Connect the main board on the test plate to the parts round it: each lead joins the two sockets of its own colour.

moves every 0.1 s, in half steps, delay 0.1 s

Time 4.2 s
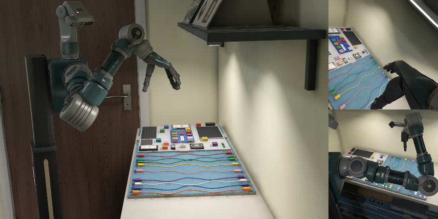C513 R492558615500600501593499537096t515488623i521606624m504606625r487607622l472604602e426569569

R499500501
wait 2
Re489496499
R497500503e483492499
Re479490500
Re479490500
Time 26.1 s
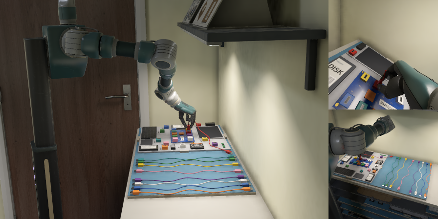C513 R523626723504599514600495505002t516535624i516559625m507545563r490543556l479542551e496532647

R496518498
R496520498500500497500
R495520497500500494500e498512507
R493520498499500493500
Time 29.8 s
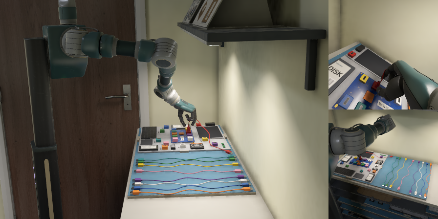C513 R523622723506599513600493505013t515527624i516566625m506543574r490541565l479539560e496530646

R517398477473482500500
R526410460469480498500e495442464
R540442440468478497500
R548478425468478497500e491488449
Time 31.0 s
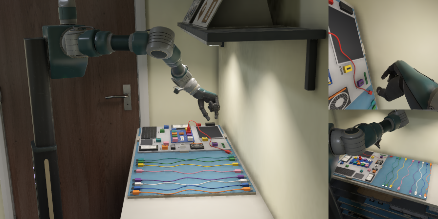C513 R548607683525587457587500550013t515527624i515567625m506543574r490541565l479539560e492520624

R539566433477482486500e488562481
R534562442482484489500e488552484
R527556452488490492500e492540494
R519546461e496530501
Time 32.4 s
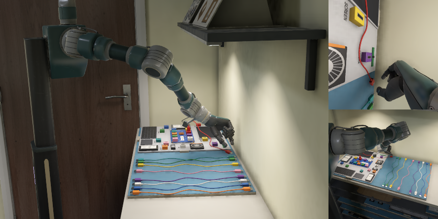C513 R562630661541574447578501562013t515527624i515567625m506543574r490541565l479539560e489537621

R493526504
R494520503503500500500
R494512503
R496504501
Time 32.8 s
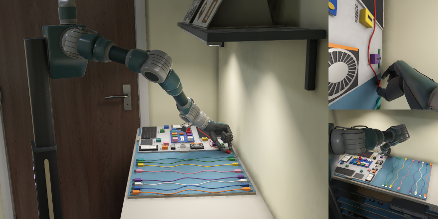C513 R560636662541576450578499562013t515527624i515567625m506543574r490541565l479539560e488541621

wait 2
Rt500503500i500498500
Rt500505500i500496500
Rt500505500
R499498501t500504500i501496500
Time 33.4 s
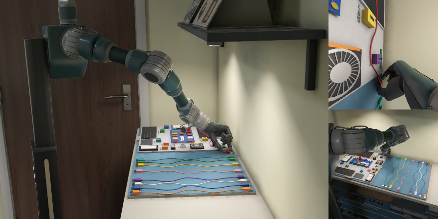C513 R560637662541576450578499562010t515529624i515565625m506543574r490541565l479539560e488541621

Rt500504500i501496500
Rt500504500i501496500
Rt500499500i500498500
Rt500504499i500497499m500500499
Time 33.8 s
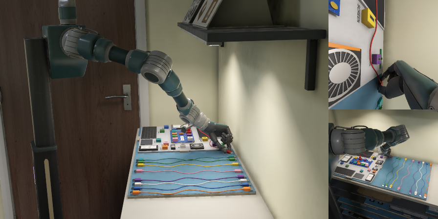C513 R560637662541576450578499562005t515533625i516561626m506543574r490541565l479539560e488541621

Rt501508497i501493497m500500497r500500498l500501498
Rt501512496i501490496r500500497l501500497
Rm500500497l501501497
Rm500500497r500500497l501501497
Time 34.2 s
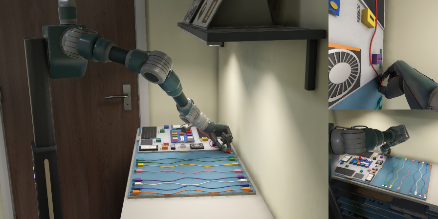C513 R560637662541576450578499562003t515534624i516560625m506544572r490541564l479539558e488541621

Rm500500497r500500497
Rm500500497l500500498
Rm500500497r500500497l500500498
hold
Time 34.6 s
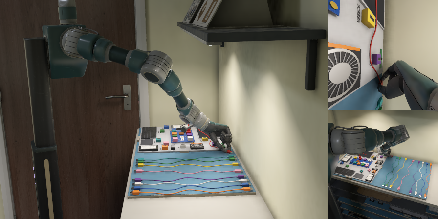C513 R560637662541576450578499562003t515534624i516560625m506544568r491541560l479540554e488541621

Rm500500497r499501497l500501498
R497496503t501512496i502488496m500500497l500501498
R493482517t501515495i502485495
R490464533504502502500m500501498r500501499l500501499
R485444559512510508500t501515495m500501498l500501499e512466511
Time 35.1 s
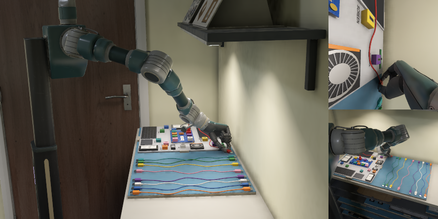C513 R560636663541576450578499562003t515534624i516560625m506544565r490541557l479541552e488541621

R483434577520516514500i503485495r500501499e517464522
R482438591526520517500e516466526
R481450590529520517500e514478530
R481460587529522517500
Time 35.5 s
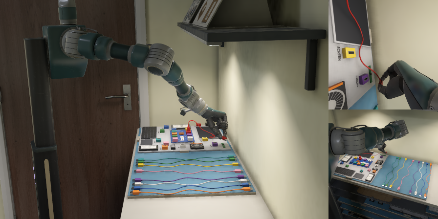C513 R557624678530586458584498554003t515534624i516560625m506545563r490542556l478542551e491534625

R481468584530522516500
R480478582532520514500
R480482582533520513500
R480486582532520512500e505508533
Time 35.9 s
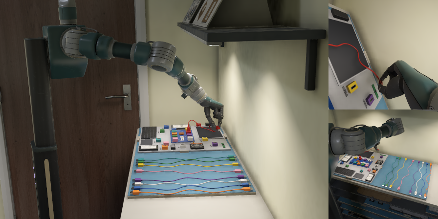C513 R553618696514596474591498540003t515534624i517560625m506545563r490542556l478542551e493533631

R480490582532520509500t503516495r500501500
R480494582532520509500
R477500582534522507500
R476500584534520505500e499528538
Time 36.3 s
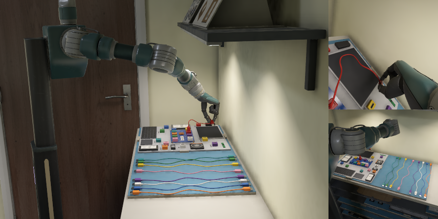C513 R549616714504600496597497526003t515535624i517560625m506545563r490543556l478542551e494536638

R475502586534520505500e497528538
R475502592535520503500e495534545
R472506595534520502500e492540551
R472506595530518500500e488540556
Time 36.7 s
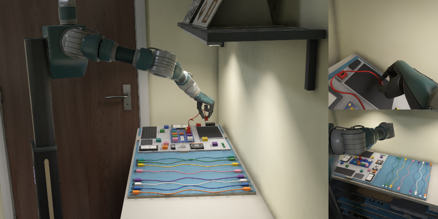C513 R545616733501598520599497510003t515535624i517560625m506545563r490543556l478542551e494542646

R474508591527516500500e487538560
R476512578517510498500
R481514563507504499500
R486512545
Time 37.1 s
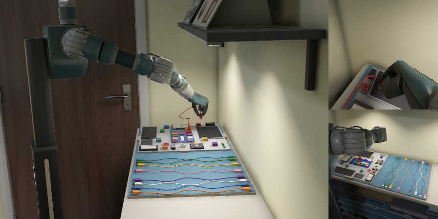C513 R540618752504593537600496498003t515535624i517560625m506545563r490543556l478542551e491550658

R491512529
R494506514
R496500504501500499500
hold
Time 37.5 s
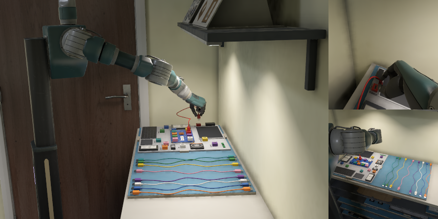C513 R538621759504592538600497498003t515535624i517560625m506545563r490543556l478542551e489552665

Rt503515495
R497500503
R497502508500502500500
R496504514
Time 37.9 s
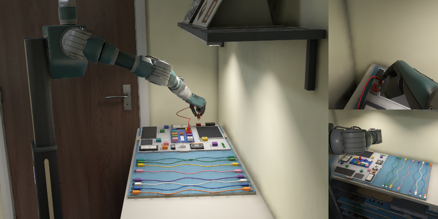C513 R538621759504592539600496498003t516535624i517560625m506545563r490543556l478542551e489552665

R496508520499504501500
R496512520499506501500
R493514517500506500500
R495516510
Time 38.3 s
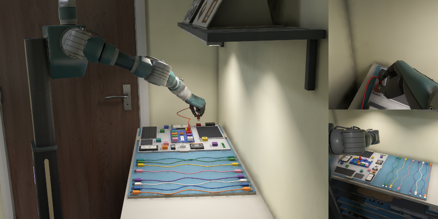C513 R538622762504592538600497496003t516535624i517560625m506545563r490543556l478542551e488554669

R497512505500502500500
R499508501
R499506501500502500500
hold
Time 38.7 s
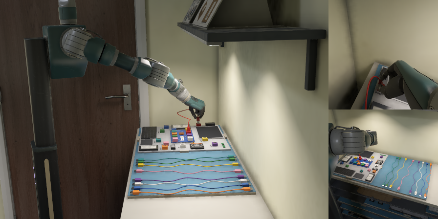C513 R538625764505592538600497493003t516535624i517560625m506545563r490543556l478542551e486555672

R496502501
R494502500e501496504
R494502500
R499500501497500500500
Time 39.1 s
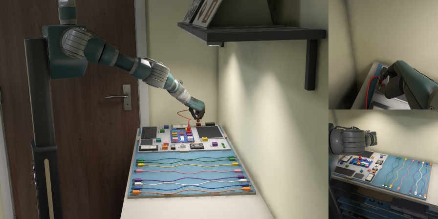C513 R538626764505592538600497492003t516535624i517560625m506545563r490543556l478542551e486556672

R497500500489498499500
R499500499480498499500
R499500496475498499500
R497500494472498498500
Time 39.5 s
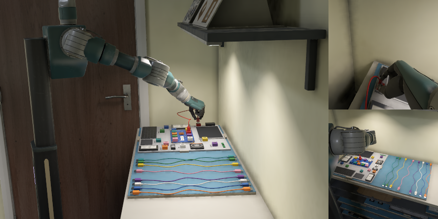C513 R538627764505595532600497494003t516534624i517560625m506545563r490543556l478542551e486554675

R497502494472498498500
R497502494475498499500
R497502494483500499500
hold
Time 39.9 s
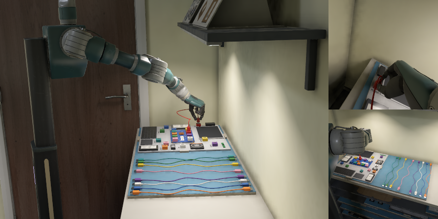C513 R538627762506599513600495496003t517534624i517560625m506545563r490543556l478542551e484552682

hold
R497502497506492500500t501519493i502481492
R497504497511486501500t502529487i504471486m500500501
R497506497510490499500t503531485i506469484
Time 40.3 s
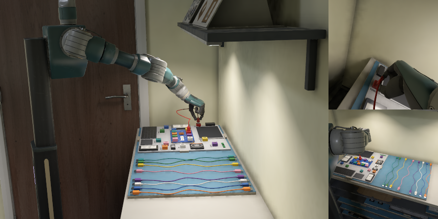C513 R538627762505599512600495498003t517535624i517560625m506545563r490543556l478542551e485552682

R497508497504496499500t503532485i506469484
R496512498m500500499
R496516498500500497500t502531485
R496518498500500497500
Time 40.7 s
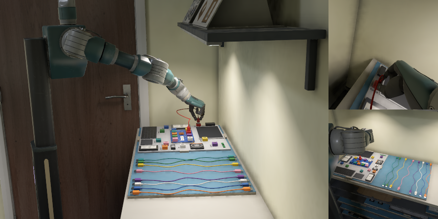C513 R538627762506598516600494503002t518536624i516560625m506545563r490543556l478542551e486553678

R496520498
R495522497499500496500e495506507
R493524495499500493500t501530486
R497524497498500504500t501530485
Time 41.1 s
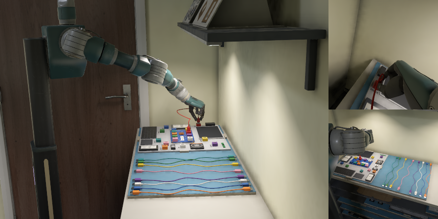C513 R538628762508598517600491503001t518537623i516560625m506545562r490543556l478542551e485553679

R501522499498502515500
R499520501500502506500
R490522501499500490500
R490522498499500493500
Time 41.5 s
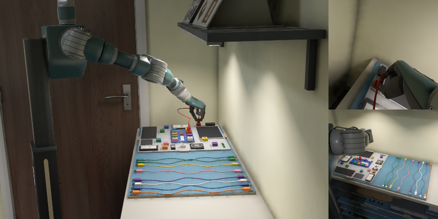C513 R538628762506598517600494502001t517537623i516561625m506545562r490543556l478542551e485553680

R495520497498500504500
R497520497
hold
hold
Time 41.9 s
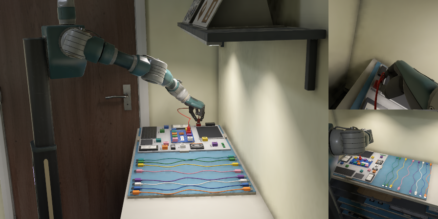C513 R538628762507598517600492503000t517538622i516562625m506545562r490543556l478542551e485553679

hold
R493522495503498492500
R490524495507494483500
R489524494505496482500
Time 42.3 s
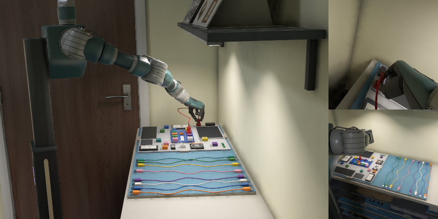C513 R538629762511598519599488504001t517538622i516561625m506545562r490543556l478542551e485554679

R490520495502498487500
R494520500500500503500
R499520501499500514500e498498510
R497520503498500504500
